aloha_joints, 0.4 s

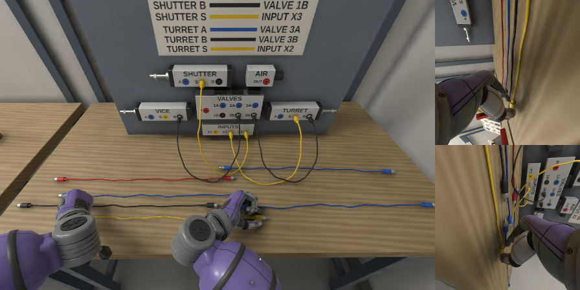R joints 33 1 -51 100 -59 -105 14, 406 -108 19, 0 -83 -56, 100 -1 1, 9, tips 15 30 124, 15 64 126, 6 44 74, -10 40 66. L joints 39 63 -56 117 -17 -89 42, 410 415 18, 2 83 -56, -100 2 -1, 10, tips 16 -29 125, 15 -64 126, 7 -43 74, -10 -41 66. Torso joints 440. Base. Head 0 45. Camera 164 0 527, 71 0 -70, 0 -100 0
[0.682, 1.092, -0.976, 2.036, -0.292, -1.546, 0.740, 0.10, 0.016, -0.029, 0.125, 0.015, -0.064, 0.126, 0.007, -0.043, 0.074, -0.010, -0.041, 0.066, 0.574, 0.026, -0.888, 1.749, -1.027, -1.837, 0.246, 0.09, 0.015, 0.030, 0.124, 0.015, 0.064, 0.126, 0.006, 0.044, 0.074, -0.010, 0.040, 0.066, 0.440, 0.000, 0.000, 0.000, 0.000, 0.780]

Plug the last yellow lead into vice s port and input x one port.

[0.676, 1.078, -0.981, 2.011, -0.305, -1.531, 0.749, 0.10, 0.016, -0.029, 0.125, 0.015, -0.065, 0.125, 0.007, -0.043, 0.074, -0.010, -0.041, 0.065, 0.568, 0.026, -0.886, 1.724, -1.023, -1.820, 0.272, 0.10, 0.016, 0.030, 0.124, 0.015, 0.064, 0.126, 0.006, 0.044, 0.074, -0.010, 0.040, 0.065, 0.440, 0.000, 0.000, 0.000, 0.000, 0.780]
